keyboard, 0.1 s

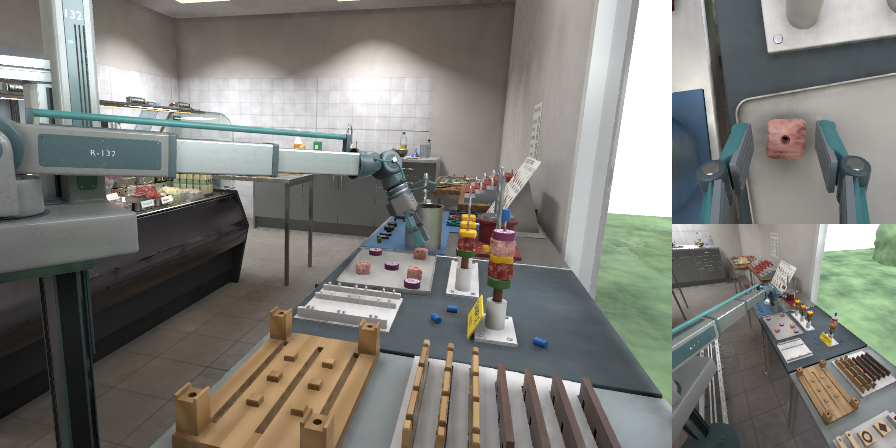R 246 285 1226, 46 87 -19, -38 0 -92, 46. Base. Camera 1167, 1 20 98, 100 -3 0

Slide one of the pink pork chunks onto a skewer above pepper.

> f7 e1 x2
